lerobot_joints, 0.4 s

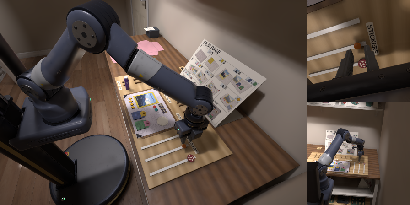R joints 34 58 59 0 63 56, 543 -322 75, 0 0 -100, 100 1 0, 24. Torso joints 502. Base. Camera 307 -550 594, 25 65 -72, 94 -35 1
{"j1.pos": 33.8, "j2.pos": 57.8, "j3.pos": 58.8, "j4.pos": 0.1, "j5.pos": 63.3, "j6.pos": 55.8, "grip.pos": 22, "t1.pos": 502.4, "forward.pos": 0.0, "left.pos": 0.0, "turn_left.pos": 0.0}

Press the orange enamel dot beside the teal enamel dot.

{"j1.pos": 34.2, "j2.pos": 59.9, "j3.pos": 59.3, "j4.pos": 0.1, "j5.pos": 60.7, "j6.pos": 55.4, "grip.pos": 28, "t1.pos": 502.4, "forward.pos": 0.2, "left.pos": 0.0, "turn_left.pos": 0.0}
